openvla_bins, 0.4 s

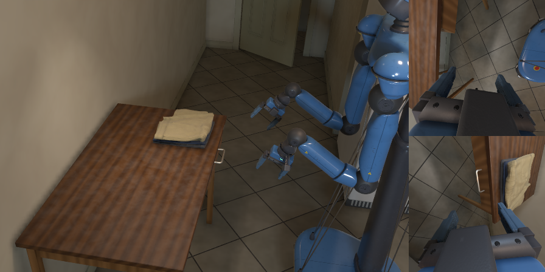R 277 -74 2174, -59 62 51, -79 -57 -21, 94. L 276 145 1878, -37 62 69, 90 43 9, 94. Base. Camera 2041, 3 -84 -54

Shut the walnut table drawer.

done
